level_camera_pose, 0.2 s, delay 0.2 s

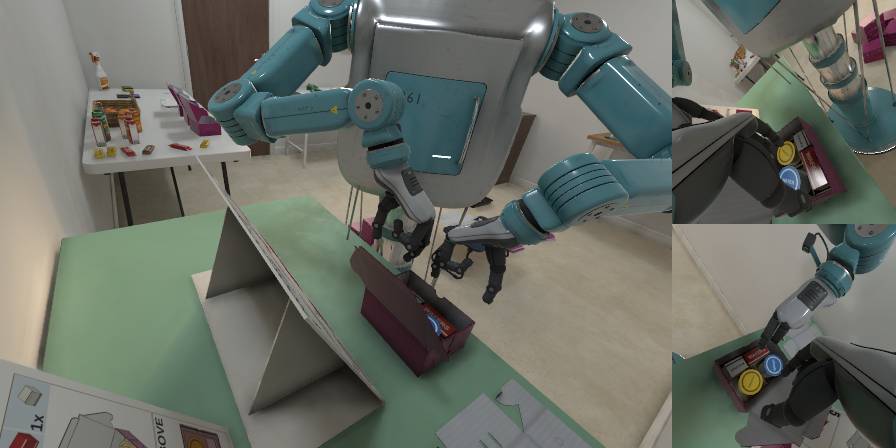R 127 283 430, -14 98 13, 75 19 -64, 32, tips 15 14 125, 15 79 125, 6 43 74. L 247 329 397, 0 99 -14, 71 -10 -70, 52, tips 15 -1 124, 15 -93 125, 6 -43 74. Base. Camera 465, 5 51 86, 99 -10 0
R532571357486598513575519436032t500500500i500500500m500500500 L562582349500599486571490430052t500500500i500500500m500500500 B500500500

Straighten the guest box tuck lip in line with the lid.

Ri500499500 L562582349501599486571490430053t500501500i500499500 B497509483
